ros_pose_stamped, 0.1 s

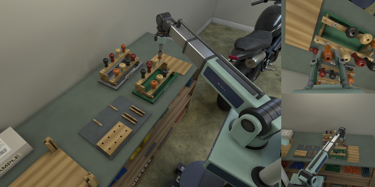R 686 -294 1056, 0 1 -100, -43 90 1, 34. Base. Camera 210 593 1732, 40 -55 -74, -81 -58 -1
pose: {position: {x: 0.6859, y: -0.2942, z: 1.0565}, orientation: {x: -0.219, y: 0.976, z: 0.006, w: 0.004}}
gripper: {position: 0.0336}
base: {forward: 0.0000, left: 0.0000, turn_left: 0.000}

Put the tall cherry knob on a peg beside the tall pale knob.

pose: {position: {x: 0.6859, y: -0.2942, z: 1.0485}, orientation: {x: -0.219, y: 0.976, z: 0.006, w: 0.004}}
gripper: {position: 0.0005}
base: {forward: -0.0003, left: 0.0000, turn_left: 0.000}
